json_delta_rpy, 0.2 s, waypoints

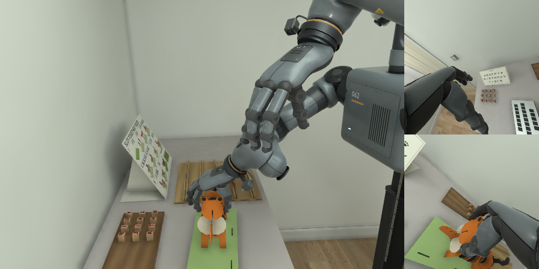R 600 38 210, -5 -21 -98, 93 -36 3, 73, tips 17 10 124, 27 85 125, 6 113 124, -18 107 119. L 539 335 532, 0 0 -100, -91 -42 0, 96, tips 17 13 122, 29 -106 123, 6 -107 125, -18 -107 121. Base. Camera 728 787 701, -13 -93 -34, -99 16 -4

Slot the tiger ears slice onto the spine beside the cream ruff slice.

{"right": {"position": {"x": 0.1, "y": -1.4, "z": -5.1}, "grip": 0.72, "thumb": {"thumb_x": 0.2, "thumb_y": 2.4, "thumb_z": 0.0}, "index": {"index_x": 0.0, "index_y": -2.6, "index_z": 0.0}, "middle": {"middle_x": 0.0, "middle_y": -0.8, "middle_z": -0.2}, "ring": {"ring_x": -0.4, "ring_y": 0.1, "ring_z": 0.0}}, "left": {"position": {"x": 0.0, "y": -1.6, "z": 0.2}}}
